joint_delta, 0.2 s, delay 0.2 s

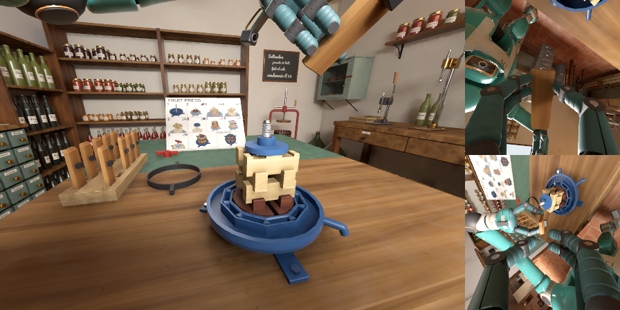R joints 96 82 -47 116 -56 65 8, 392 -95 414, 23 70 -68, -45 -54 -71, 18, tips 0 -18 145, 12 17 147, -12 16 147. L joints 94 46 -56 74 -46 96 35, 433 32 306, -45 -53 -72, 86 -47 -20, 31, tips 0 24 145, 12 -24 147, -12 -24 147. Torso joints 482. Base. Head 24 17. Camera 193 38 242, 87 39 -30, 41 -91 0

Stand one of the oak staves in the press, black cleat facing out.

R511480468525469460512499t500500499i500500500m500500500 L501500500501500500501485t500485495i500512497m500512497 B500500500 E499500
